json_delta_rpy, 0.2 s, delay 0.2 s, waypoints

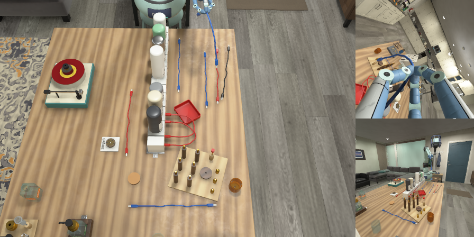R 571 228 541, 99 14 -9, 16 -85 50, 0, tips 0 -8 146, 3 1 146, -6 3 147. Base. Camera 1625 114 1469, -50 0 -87, 0 100 0

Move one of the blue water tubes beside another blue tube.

{"arm": {"position": {"x": -34.2, "y": 53.6, "z": -34.7}, "rotation": {"roll": -0.6, "pitch": 4.0, "yaw": 9.0}, "grip": 0.40, "thumb": {"thumb_x": 0.0, "thumb_y": 35.0, "thumb_z": -29.0}, "index": {"index_x": -39.0, "index_y": -21.0, "index_z": -48.0}, "middle": {"middle_x": 42.0, "middle_y": -24.0, "middle_z": -50.0}}, "base": {"forward": 0.2, "left": -0.5, "turn_left": 0.0}}
